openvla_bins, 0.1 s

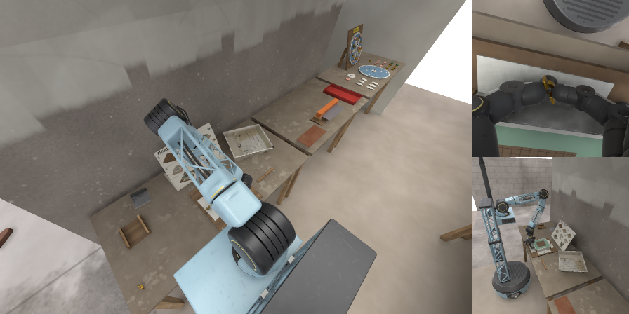R 25 316 1106, -4 65 75, -58 60 -55, 6, tips 0 -17 159, 30 107 171, 0 12 161, -30 100 174. Base. Head -43 50. Camera 1082, 0 -64 -77

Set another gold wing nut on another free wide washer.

128 128 128 128 128 128 14 128 127 129 128 128 128 128 130 128 128 128 128 128 128 128 128 128
